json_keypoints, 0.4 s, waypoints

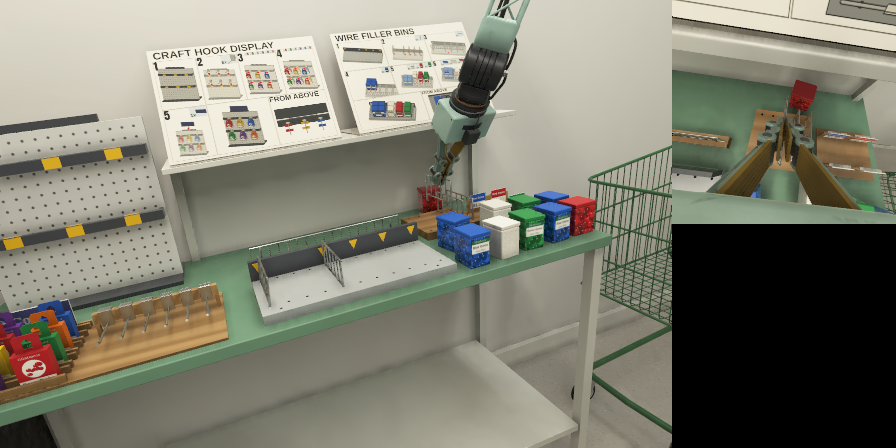R 813 378 152, 58 1 -82, 1 -100 0, 2. Base. Camera -180 981 425, 91 -26 -32, -31 -94 -12
{"arm": {"points": [743.5, 377.1, 250.0, 812.8, 389.1, 152.1, 813.0, 366.7, 152.0]}, "base": [0.0, 0.0, 0.000]}

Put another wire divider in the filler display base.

{"arm": {"points": [701.4, 449.7, 287.7, 770.4, 460.1, 189.5, 770.5, 440.1, 189.6]}, "base": [0.2, 0.0, 0.000]}
